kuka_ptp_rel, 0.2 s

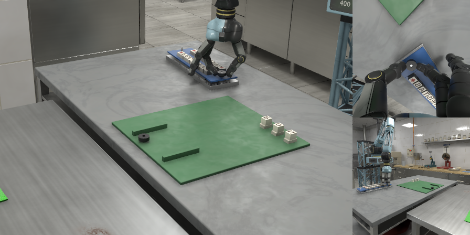R joints 20 42 -20 126 46 19 -19, 461 -313 54, 0 0 -100, 48 -87 1, 23, tips 0 -24 175, 30 95 176, 0 22 178, -30 94 176. Torso joints 654. Camera 1883 733 702, -68 -60 -42, -66 75 2

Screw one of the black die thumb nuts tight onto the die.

PTP_REL {A1 0.27, A2 -0.02, A3 0.25, A4 -0.11, A5 -0.70, A6 0.05, A7 -1.04}
GRIP(7.8)
SET_thumb({thumb_x 0.0, thumb_y -1.0, thumb_z 0.5})
SET_middle({middle_x 0.0, middle_y 1.4, middle_z 0.4})
